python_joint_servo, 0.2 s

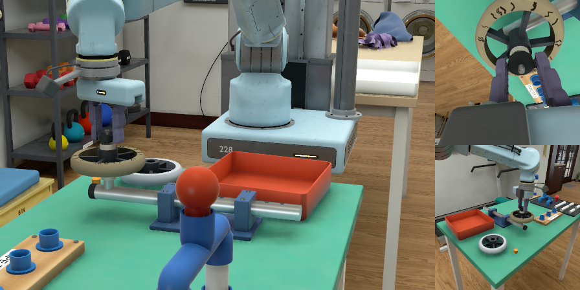R joints -12 57 -51 67 17 88 133, 686 -120 916, 0 0 -100, 26 97 0, 32. Torso joints 462. Camera 1704 361 1198, -93 -26 -26, -27 96 1
arm.servo_j([-0.211, 0.999, -0.883, 1.175, 0.297, 1.528, 2.327])
arm.gripper.move(0.032)
torso.move(0.462)

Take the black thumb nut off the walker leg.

arm.servo_j([-0.184, 0.983, -0.813, 1.154, 0.246, 1.507, 2.133])
arm.gripper.move(0.000)
